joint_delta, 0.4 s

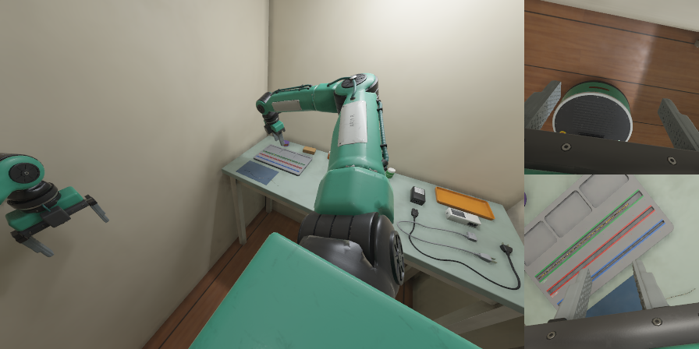R joints -32 110 11 73 93 -81 -69, 476 -789 963, -18 -32 -93, -87 49 0, 46. L joints 89 10 -82 73 86 -97 63, 657 -22 970, 0 0 -100, 0 -100 0, 110. Torso joints 582. Camera 103 -74 1385, 43 -65 -63, -83 -56 0

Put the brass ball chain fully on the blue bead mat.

R428516490479417606406500
